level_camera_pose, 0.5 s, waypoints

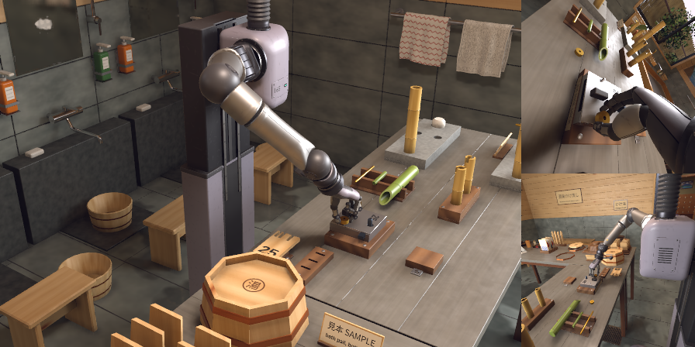R 208 804 1365, -1 100 0, 91 1 42, 17, tips 13 24 104, 19 53 105, 6 54 105, -8 36 47. Base. Camera 874, 0 44 90, 100 0 0
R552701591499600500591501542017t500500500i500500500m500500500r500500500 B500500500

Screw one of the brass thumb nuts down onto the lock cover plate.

R553701591501600500597499526024t500497500i500504500m500503500r500499501
